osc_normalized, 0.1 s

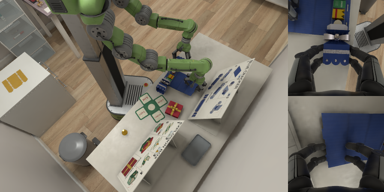R 556 -149 11, -10 5 -99, -90 42 11, 44, tips 18 -30 131, 18 30 131, -18 30 131, -18 -33 131. L 452 26 34, -15 -41 -90, -93 37 -1, 52, tips 18 35 146, 18 -34 146, -18 -34 146, -18 34 146. Base. Camera 424 -815 1183, -15 42 -90, 98 15 -9

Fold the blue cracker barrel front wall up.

[-0.031, 0.014, 0.054, -0.011, -0.020, -0.001, 0.31, 0.000, 0.000, 0.000, 0.000, 0.000, 0.000, 0.000, 0.000, 0.000, 0.000, 0.012, -0.001, 0.000, 0.000, 0.000, 0.000, 0.000, 0.000, 0.41, 0.000, 0.000, 0.000, 0.000, 0.000, 0.000, 0.000, 0.000, 0.000, 0.000, 0.000, 0.000, 0.000, 0.000, 0.000]
